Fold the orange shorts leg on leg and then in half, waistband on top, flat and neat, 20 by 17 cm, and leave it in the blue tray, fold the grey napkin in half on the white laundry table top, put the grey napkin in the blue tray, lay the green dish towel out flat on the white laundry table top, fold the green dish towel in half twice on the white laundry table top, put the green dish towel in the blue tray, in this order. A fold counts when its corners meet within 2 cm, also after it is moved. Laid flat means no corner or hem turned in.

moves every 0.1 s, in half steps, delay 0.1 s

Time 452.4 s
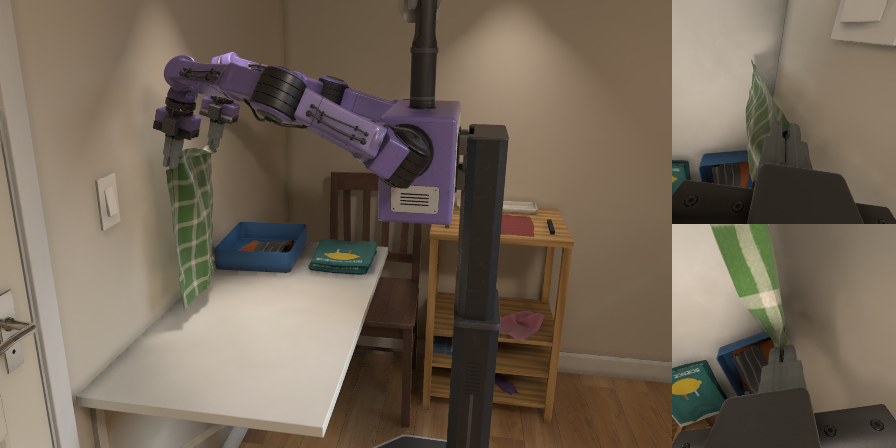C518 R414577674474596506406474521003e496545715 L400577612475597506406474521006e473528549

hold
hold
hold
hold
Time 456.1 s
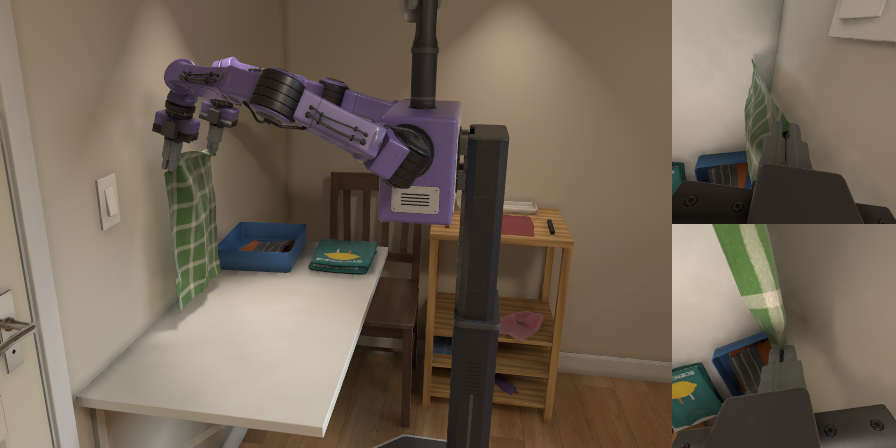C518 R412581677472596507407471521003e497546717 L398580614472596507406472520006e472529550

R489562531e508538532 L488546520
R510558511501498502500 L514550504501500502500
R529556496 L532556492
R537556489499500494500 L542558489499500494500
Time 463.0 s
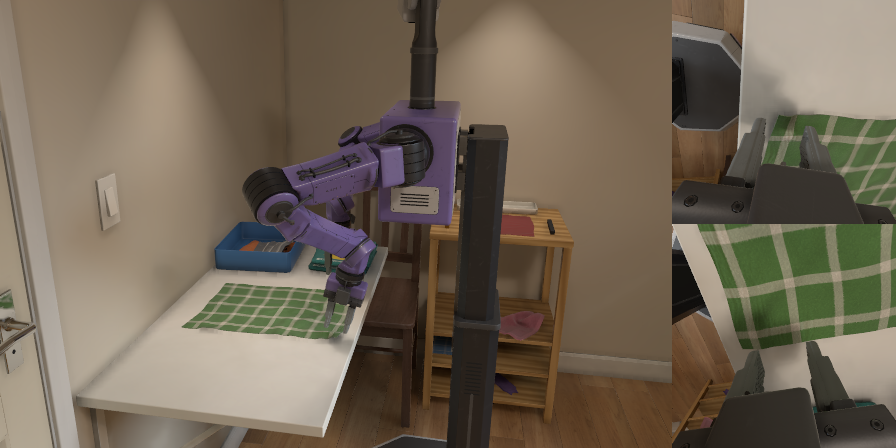C518 R501666661500600500402500522046e516587739 L499675594481598504404481521046e469575537

L437446522494500467500
L454460515496500475500
hold
R500500500
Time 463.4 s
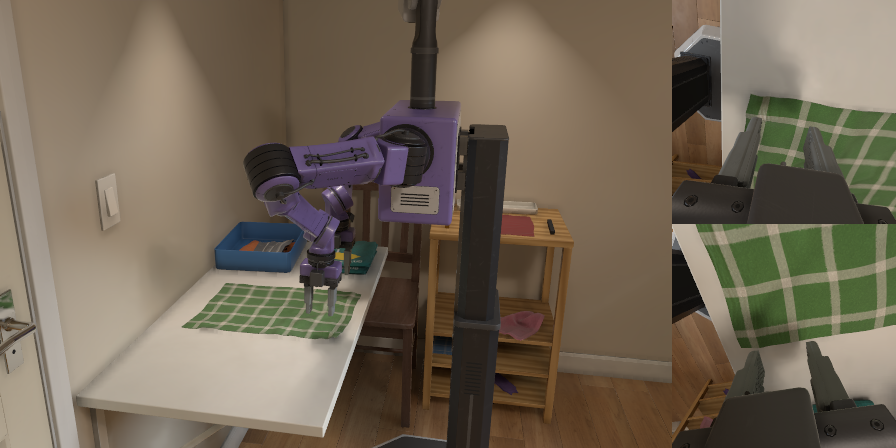C518 R501666661500600500402500522046e516586739 L489666597499600501402499522046e470562532

L500500500
hold
hold
R467506506 L467508511
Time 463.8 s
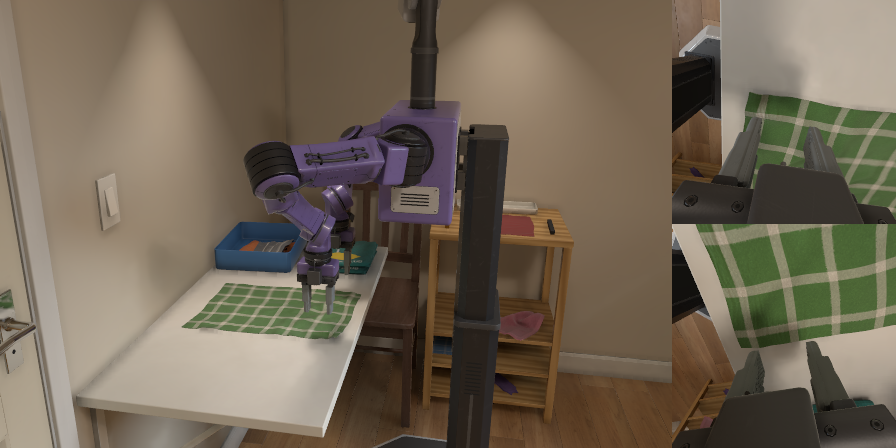C518 R501666661500600500402500522046e516586739 L489666597500600500402500522046e470561532

R436514511 L432514520
R409518516e487500489 L404518528e489506522
R404520519e489504488 L396520530
R404520519e487508484 L397520532
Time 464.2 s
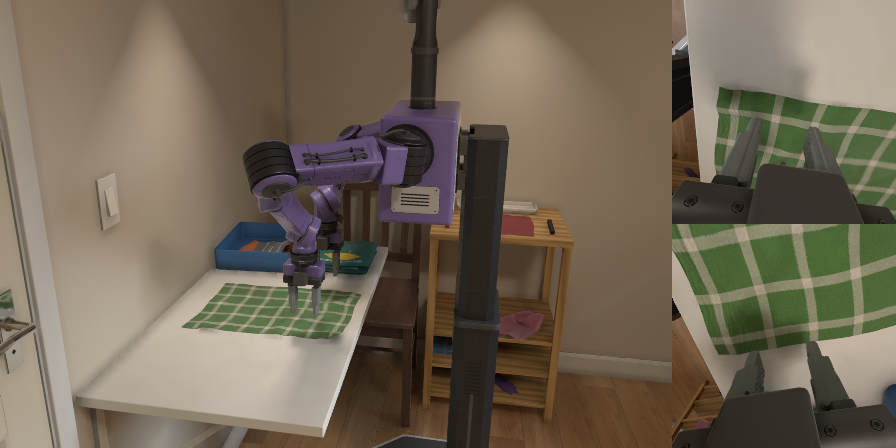C518 R490668663500600500402500522046e514585738 L478668601500600500402500522046e469561534

R406520518e483506480 L399520531
R414528516e481510476 L410528527
R423538516e484518474 L419536522
R431546514 L428544518
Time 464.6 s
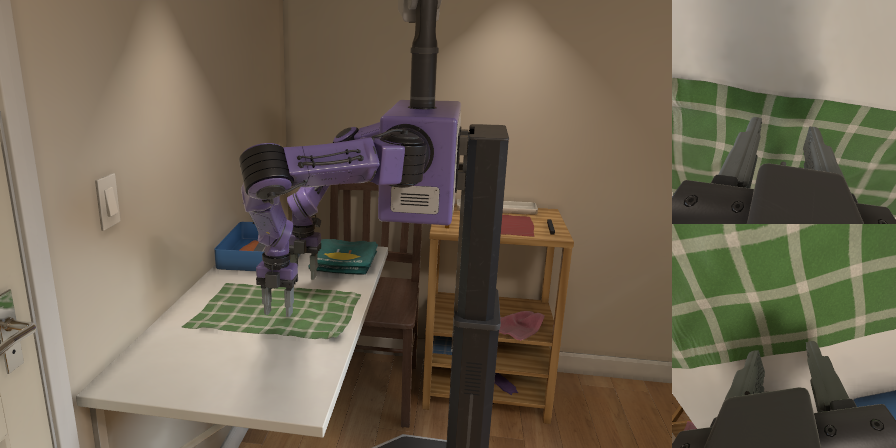C518 R475672666500600500402500522046e511587735 L462672606501600500402501522046e466564540

R437544513 L437544517
R455532508 L456532512
hold
L494504501
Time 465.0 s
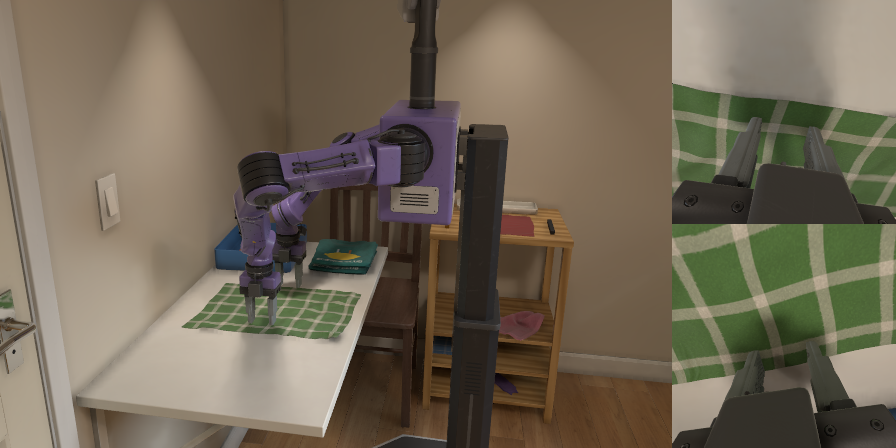C518 R465679668500600500402500522046e509590731 L452679608501600500402501522046e464569546

hold
hold
hold
R503510501 L504510500
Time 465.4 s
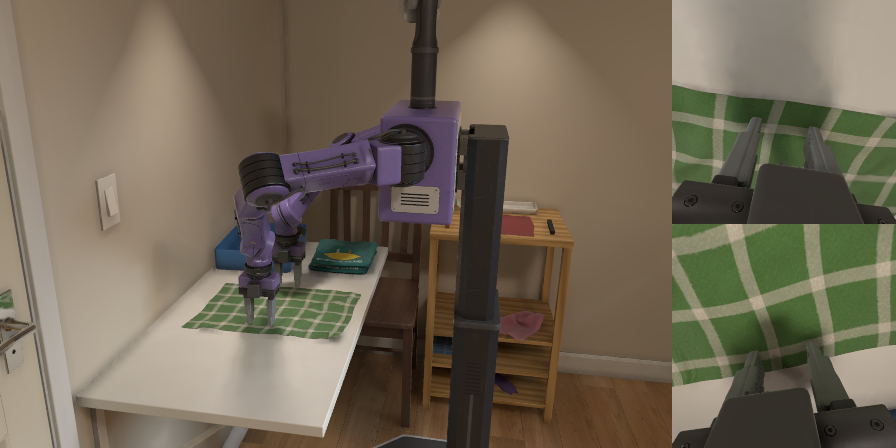C518 R465679668500600500402500522046e509590730 L451679608500600500402500522046e464569546

R504520500 L506520499
R506528499 L508528498
R504526498 L504526498
R502518499 L502518499
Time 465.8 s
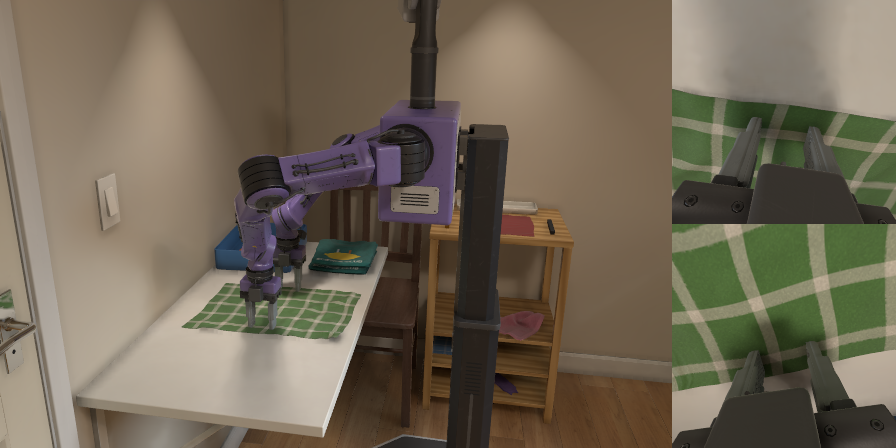C518 R465683668500600500402500522046e509591730 L452682608500600500402500522046e464571547

hold
L500508500
hold
R500510500500500500495 L500508500500498500494
hold
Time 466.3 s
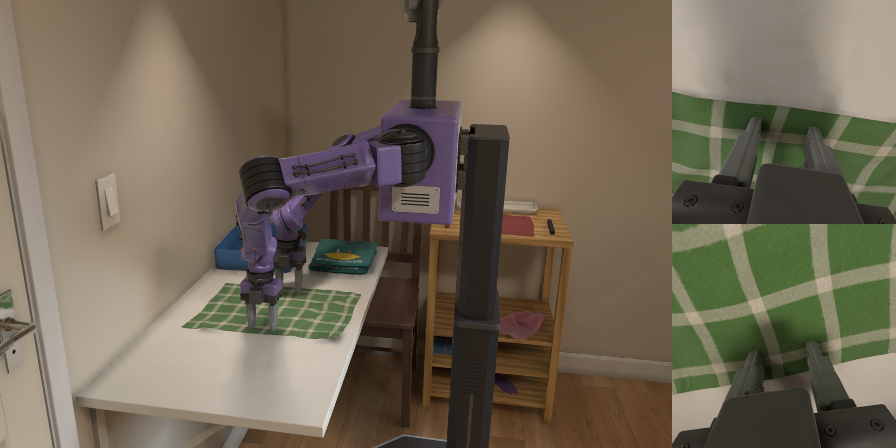C518 R465683668500600500402500522046e508591729 L452683608500600500402500522046e464572547

hold
hold
R500510500500500500495 L500508500502500499497
hold
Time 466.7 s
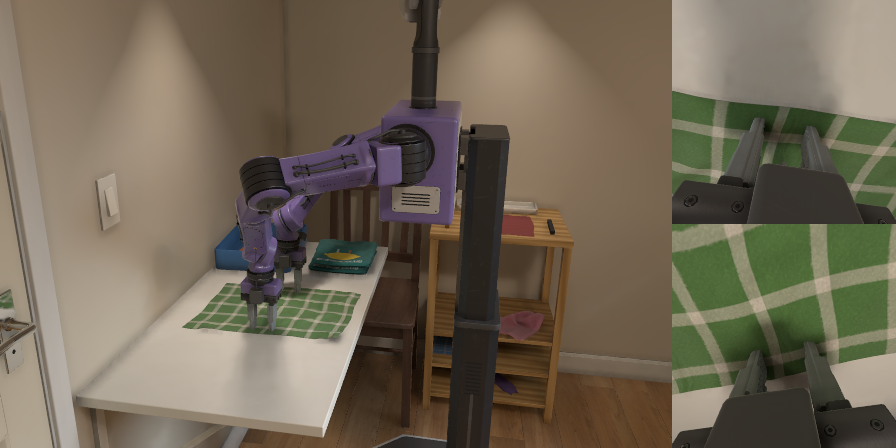C518 R465683668500600501402500521042e508591729 L452683608500600500402500521041e464572548

hold
hold
R498510501500500500496 L500508500500500500495
hold
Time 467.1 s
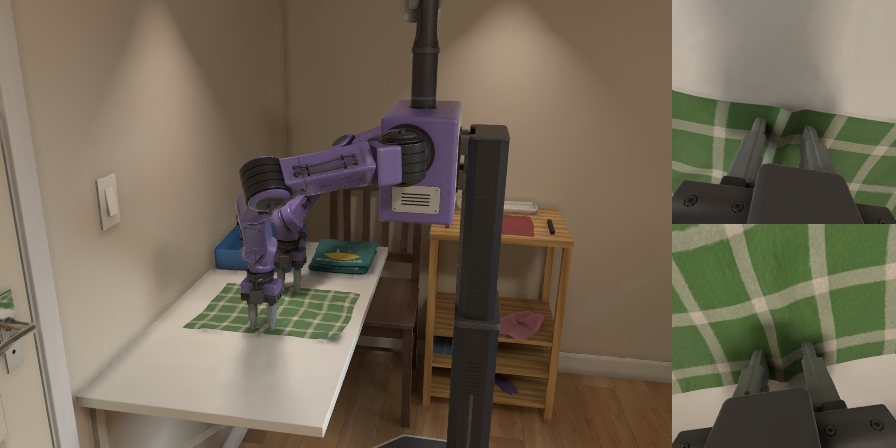C518 R465683667500600501402500521037e508591729 L453683608500600500402500521038e464572547

hold
hold
R499510503500500500496 L497508499502500499496
hold
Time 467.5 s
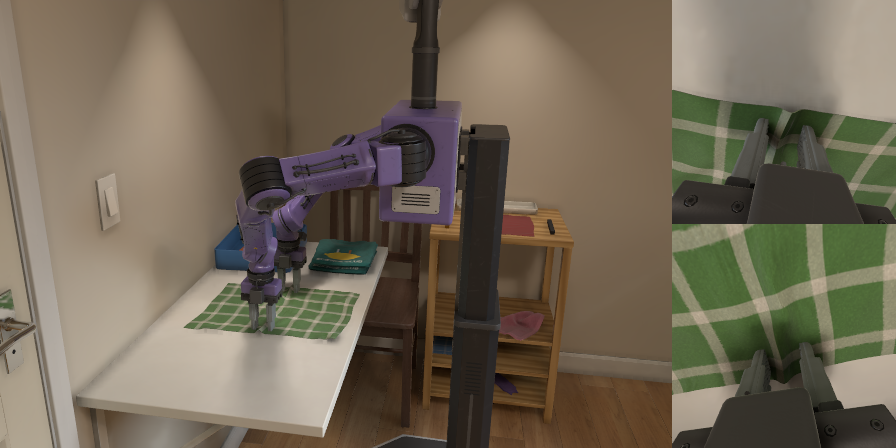C518 R465683667500600501402500521033e508591729 L453683608500600500402500521033e464572548

hold
hold
R499510503500500500495 L497508499500500500496
hold
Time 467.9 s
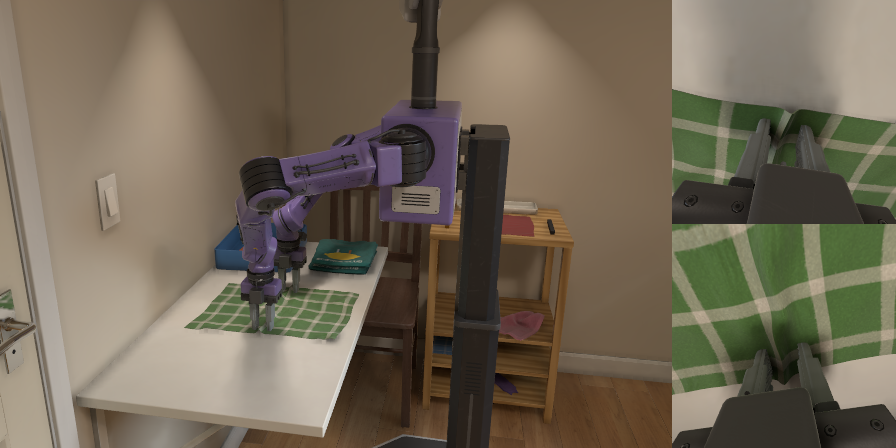C518 R465683667500600501402500521030e508591729 L453683608500600500402500521029e464572547

hold
hold
R499510503500500500496 L500508500500500500495
hold
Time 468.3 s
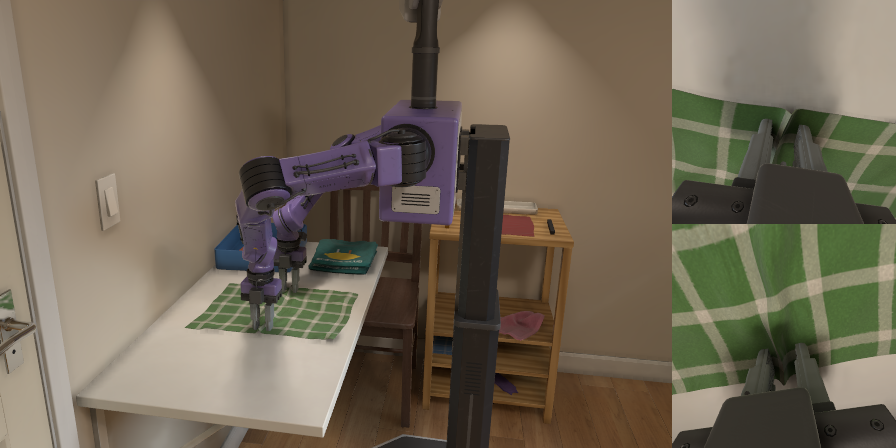C518 R465683667500600501402500521022e508591729 L453683608500600500402500521021e464572547

hold
hold
R499510503500502500495 L497508499502502499496
hold
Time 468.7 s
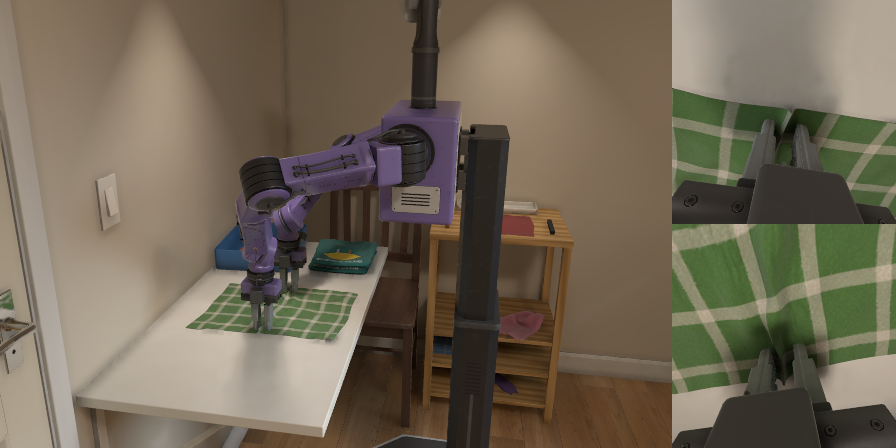C518 R465683667500600501402500521017e508591729 L453683608500600500402500521017e464572547

L497508499
L497508499500500500500
R498510501500500500496 L497508499500500500496
hold
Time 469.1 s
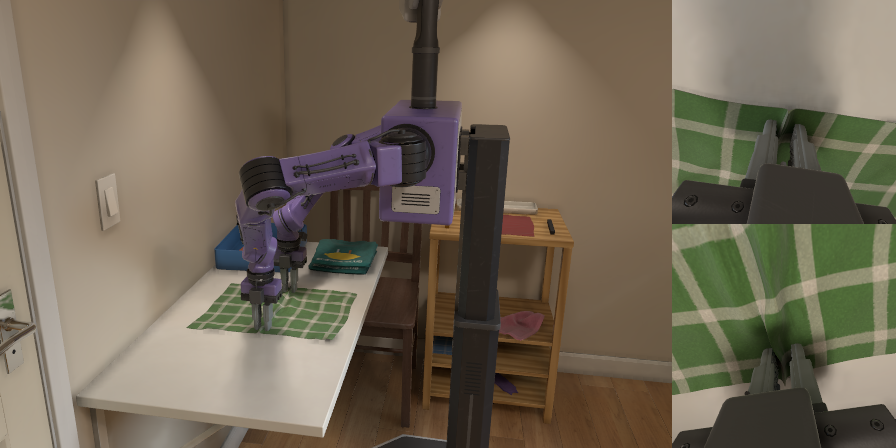C518 R466683667500600501402499522014e508591729 L453683608500600500402500522014e464572547

hold
hold
R498510501499500498493 L500508500500500500493
R498510501499500498493e504510500 L500508500500500500493
L497508499500500500495
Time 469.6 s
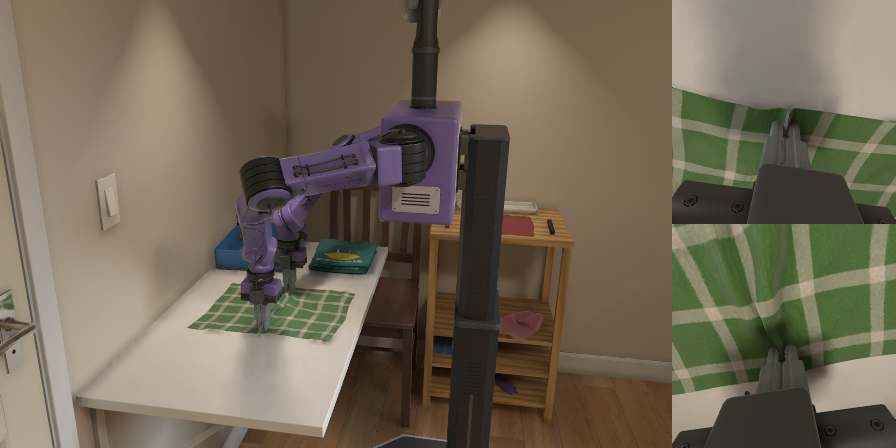C518 R466683667500600501402499521005e508591729 L453683608500600500402500522004e464572547

R497510504500500500500
hold
hold
hold
hold
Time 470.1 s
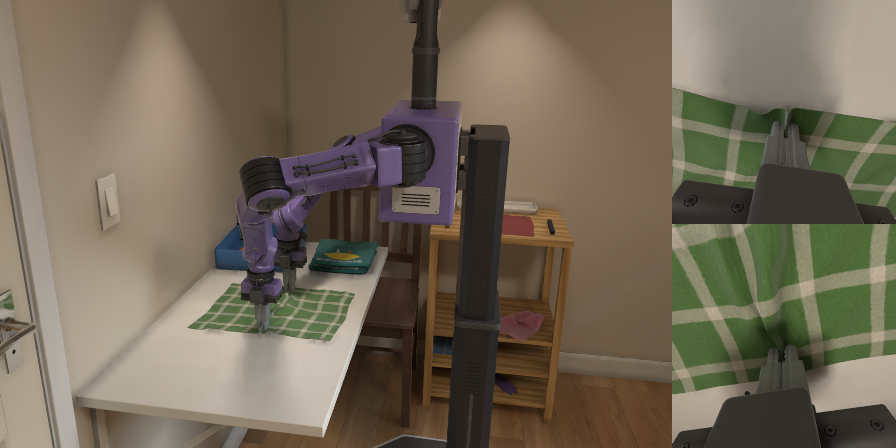C518 R466683667500600500402500521005e509592729 L453683608500600500402500522003e464572547

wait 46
R497478504 L497476499
R498446505 L495444498
R493418504500500500495e500460522 L490418498
R493410504e500458521 L491410500
R490410503e500462518 L489410501
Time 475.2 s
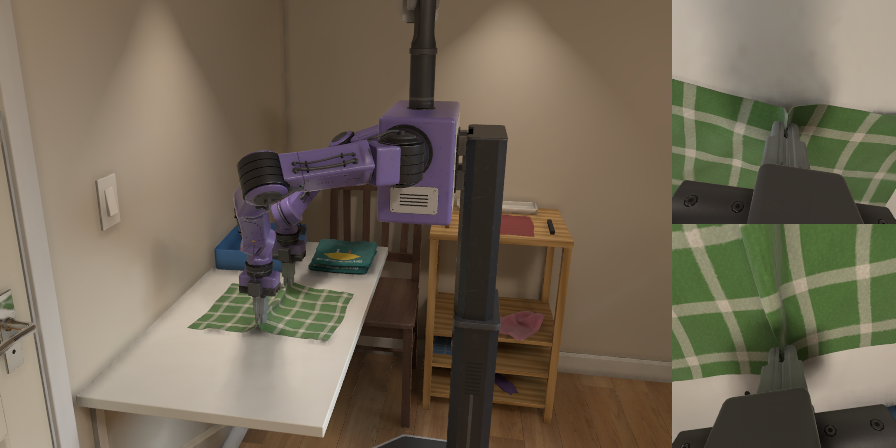C518 R465678668500600500402500521003e509588732 L452678608500600500402500522003e465567545

R486412503 L486412503
R484412504 L484412504
R480414504 L480414504
R467414506e490456503 L470414507
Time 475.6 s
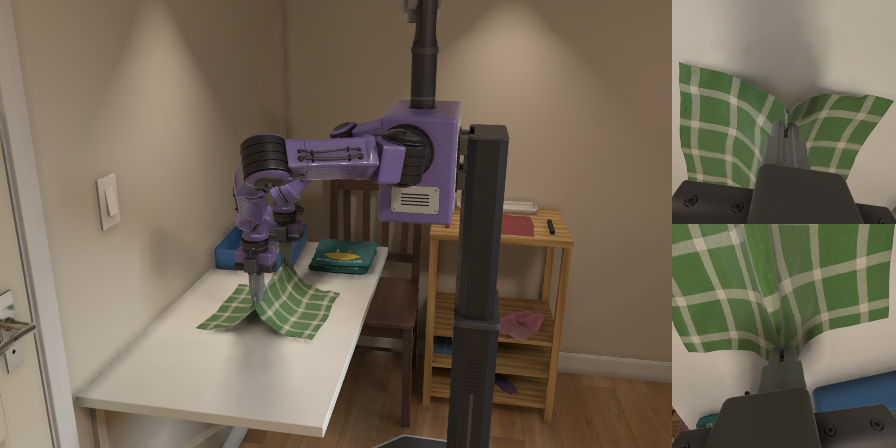C518 R463663668500600500402499521002e508581734 L450663608500600500402500522003e466558541

R451416510e490466498 L454416511
R439416514 L439416514
R433418515 L431418516
R433418515 L431418516
